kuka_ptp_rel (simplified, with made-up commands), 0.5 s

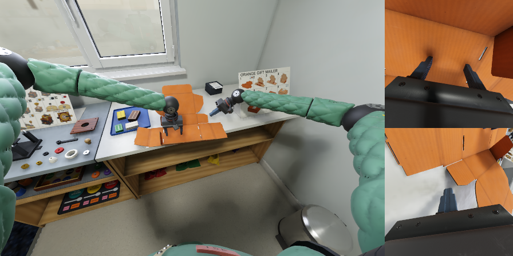R joints 81 50 -94 91 125 -48 13, 850 -179 814, 6 73 -68, -18 68 71, 0. L joints 104 32 -121 112 88 -63 83, 700 72 795, 7 0 -100, -8 100 0, 76. Torso joints 582. Base. Camera 144 -6 1347, 73 -4 -68, -6 -100 0

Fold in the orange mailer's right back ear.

R: PTP_REL {A1 0.12, A2 0.03, A3 0.06, A4 0.11, A5 -0.04, A6 -0.08, A7 0.20}
R: GRIP(0.4)
L: PTP_REL {A1 -0.02, A2 -0.02, A3 0.01, A4 -0.05, A5 0.03, A6 0.00, A7 -0.04}
L: GRIP(76.0)
